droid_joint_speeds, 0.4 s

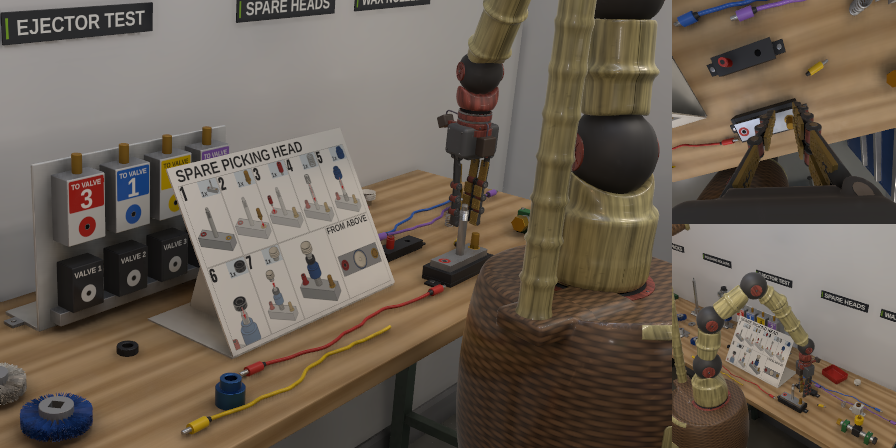R joints 21 8 35 106 0 30 159, 471 -168 100, 1 -1 -100, 0 -100 1, 28. Torso joints 275. Base. Camera -799 1128 692, 75 -58 -33, -60 -80 6

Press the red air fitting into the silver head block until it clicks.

[-0.34, 0.25, -0.06, -0.29, 0.00, 0.09, -0.16, 0.79, 0.000, 0.000, 0.000, 0.000]
